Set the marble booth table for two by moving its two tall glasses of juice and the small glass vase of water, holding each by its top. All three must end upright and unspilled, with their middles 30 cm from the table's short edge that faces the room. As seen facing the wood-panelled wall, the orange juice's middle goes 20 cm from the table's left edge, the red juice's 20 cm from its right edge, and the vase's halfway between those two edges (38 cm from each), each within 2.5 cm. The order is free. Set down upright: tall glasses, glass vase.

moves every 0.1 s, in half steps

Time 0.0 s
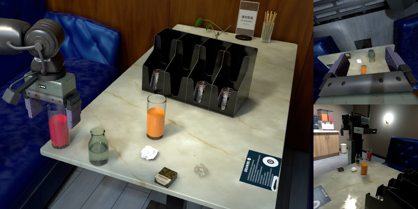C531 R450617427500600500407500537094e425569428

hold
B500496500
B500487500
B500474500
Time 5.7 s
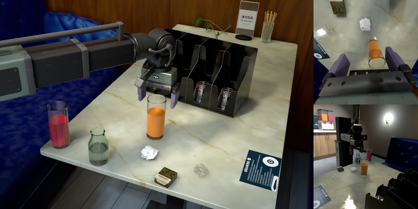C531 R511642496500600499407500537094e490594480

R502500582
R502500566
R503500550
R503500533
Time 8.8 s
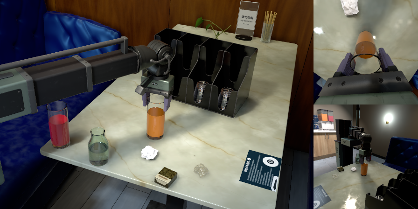C531 R511658513500600500407500537063e491610498

hold
hold
hold
hold
hold
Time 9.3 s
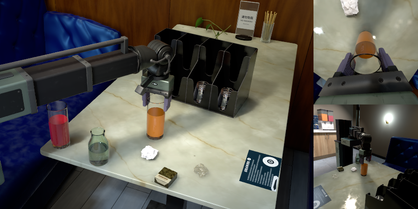C531 R511658513500600500407500537063e491610498

R498496500
R498482500e498482500
R500464500e500466500
R500452500e500456500
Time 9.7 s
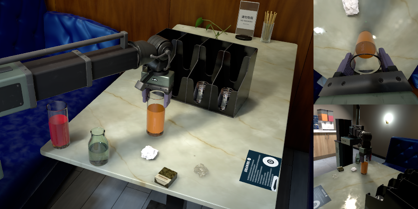C531 R511653513500600500407500537063e491606498

R500446500e500456500
R500448500e500456500
R500458500e500462500
R500476500
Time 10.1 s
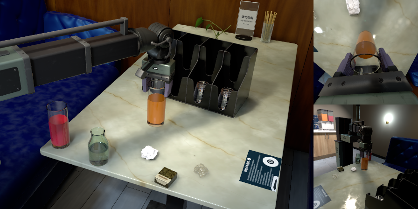C531 R511644513500600500407500537063e491596498

hold
hold
hold
hold
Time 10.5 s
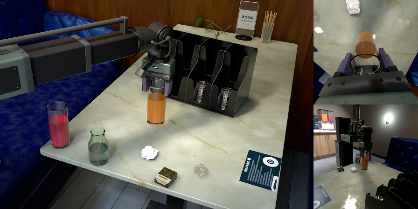C531 R511644513500600500407500537063e491595498

R492500507
R484500515
R473500529
R464500543
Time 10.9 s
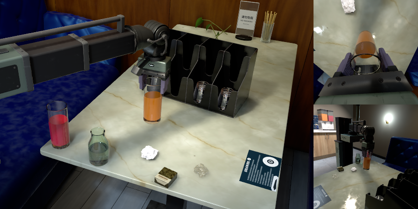C531 R507644518500600500407500537063e488595501

R453500555
R447500562
R447500562
R451500557
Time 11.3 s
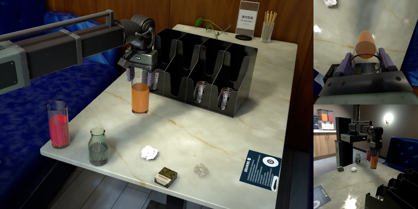C531 R495644531500600500407500537063e479595512

R459500546
R467500538
R478500526
R487500513
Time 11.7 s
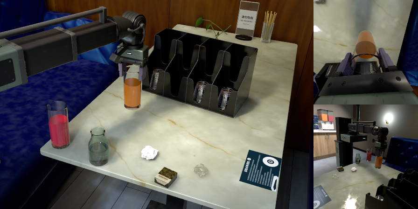C531 R489644539500600500407500537063e473595519

R495500505
hold
hold
hold
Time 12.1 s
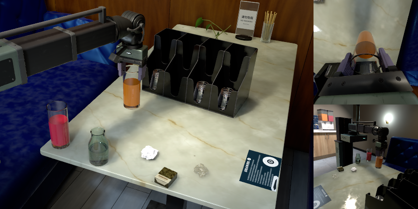C531 R489644539500600500407500537063e473595520

R500504500e500508498
R500518500e500520498
R500534500e500534498
R500546500e500542498
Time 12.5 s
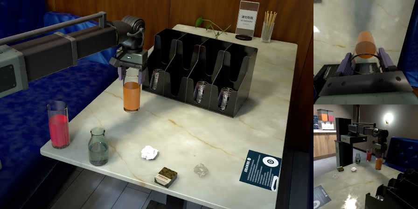C531 R489649539500600500407500537063e473599520

R500550500e500544498
R500548498e498544498
R500540498e498542498
R498522500e498526500
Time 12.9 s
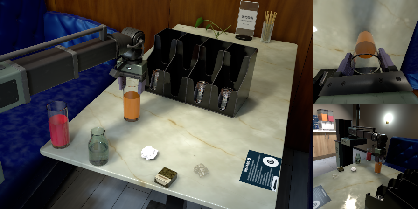C531 R489658539500600500407500537064e473609520

Re498508500
hold
hold
hold
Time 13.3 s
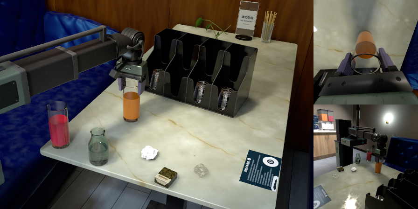C531 R489658539500600500407500537063e473610520

R500502500500502500519
hold
hold
hold
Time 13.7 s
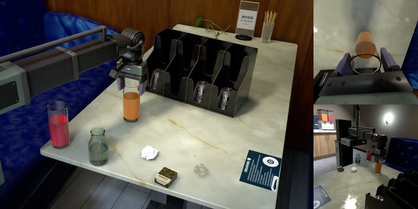C531 R489659539500600500407500538079e473610520

hold
hold
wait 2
R500498500
R500488500e500488498
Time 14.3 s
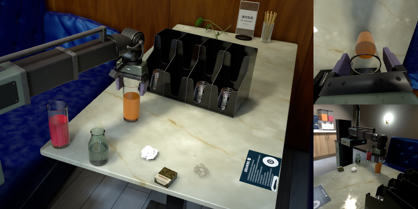C531 R489659539500600500407500538082e473610520

R500470500e500472498
R500454500e500460498
R500448500e500456498
R500448500e500456498
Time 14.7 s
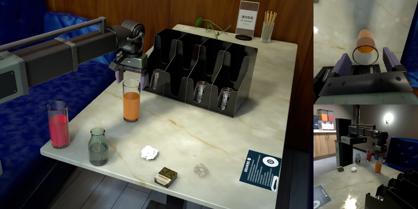C531 R489651539500600500407500538082e473602520

R500454500e500456498
R500468500e500468498
hold
hold
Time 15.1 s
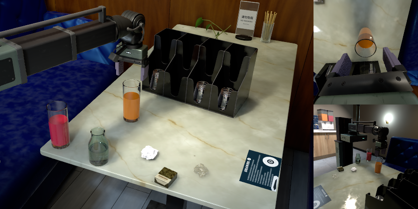C531 R489644539500600500407500538082e473595520

hold
hold
R495500485500500500495
R489500465
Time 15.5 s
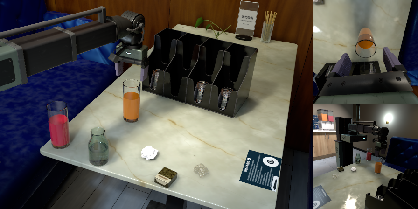C531 R488644538500600500407500538082e472595519

R482498443
R474500425
R467500409
R465500400500498500500
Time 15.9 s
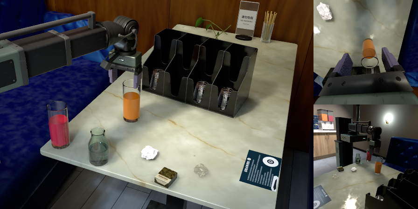C531 R483644522500600500407500538077e466595503

R466500396
R464500396
R464500396
R466500396
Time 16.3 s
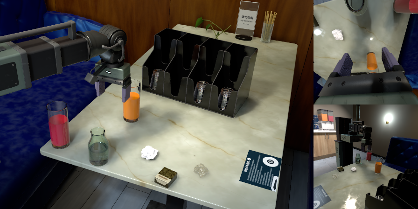C531 R475644499500600501407500537077e457595482

R468500405
R472500416
R476500431
R483500449
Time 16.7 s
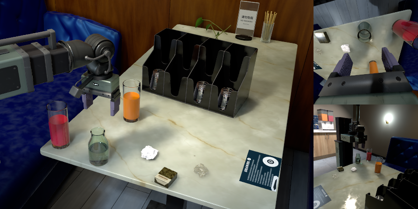C531 R469644480500600501407500537077e449595464

R489500467
R494500480
R496500489
hold
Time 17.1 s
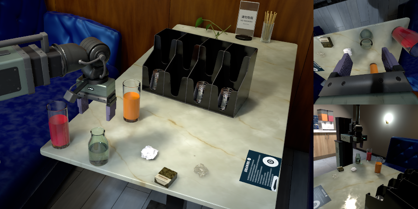C531 R467644475500600500407500537077e447595460

hold
hold
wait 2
R500508500e498508500
R500524500e498524500
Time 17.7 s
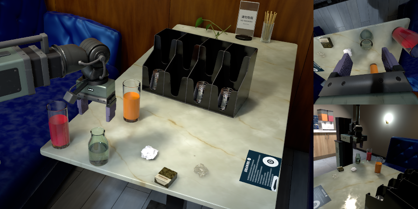C531 R467645475500600500407500537077e447596460

R500542500e498538500
R500554500e498544500
R500556500e498544500
R500556500e498544500
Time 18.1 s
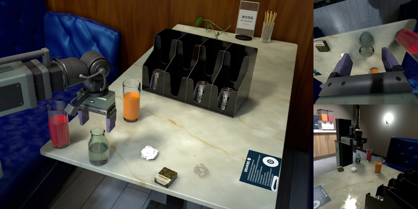C531 R467655475500600500407500537077e447605460

R500556500e498544500
R500552500e498544500
R500540500e498540500
hold
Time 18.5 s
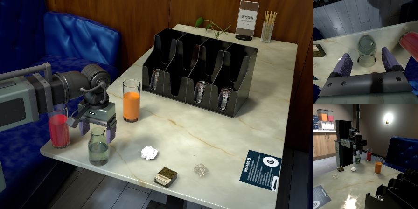C531 R467664475500600500407500537077e447615460

hold
hold
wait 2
R500500502
R499500506500500500460
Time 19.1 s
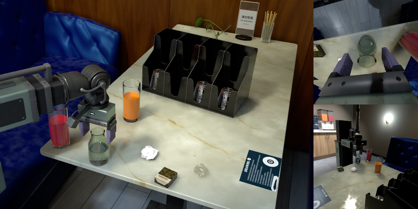C531 R467664475500600500407500537077e447615460

R499500506500500500460
R500500502500500500460
hold
R500500500500500500460
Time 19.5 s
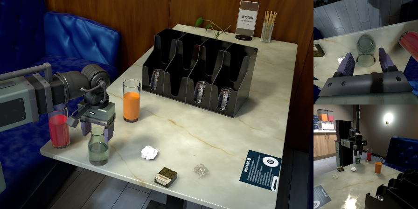C531 R467664476500600500407500537056e447615461

R500500500500500500460
R500500500500500500460
R500500500500500500490
R500500500500500500490
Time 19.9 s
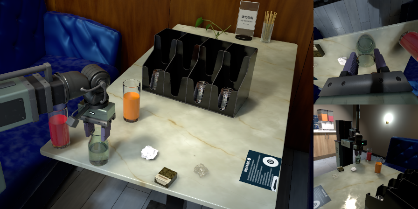C531 R467664476500600500407500537042e447615460

R500500500500500500490
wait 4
R500496500
R500482500e500482500
R500464500e500466500
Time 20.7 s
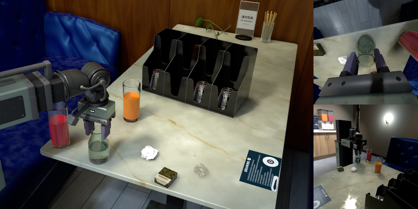C531 R467661476500600500407500537042e447614461

R500452500e500456500
R500448500e498456500
R500450500e498456500
R500460500e498462500
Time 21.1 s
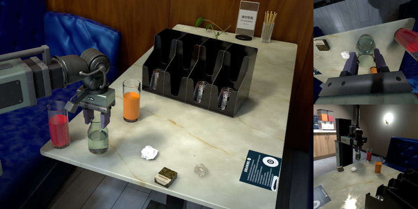C531 R467651476500600500407500537042e447604461

R500478500
hold
hold
hold
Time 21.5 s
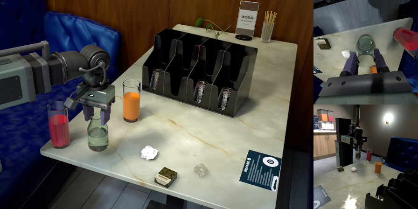C531 R467650476500600500407500537042e447601461

hold
R509500506
R520500513
R534500524
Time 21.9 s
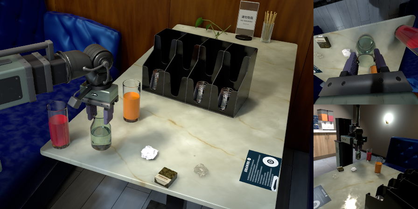C531 R470650478500600500407500537042e449601462

R546500535
R560500544
R571500551
R576500556
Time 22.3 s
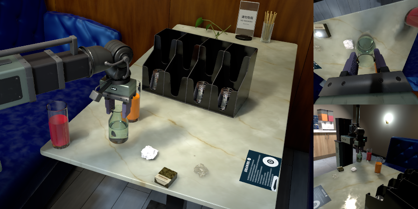C531 R483650488500600500407500537042e462601471

R579500559
R580500557
R580500557
R579500559
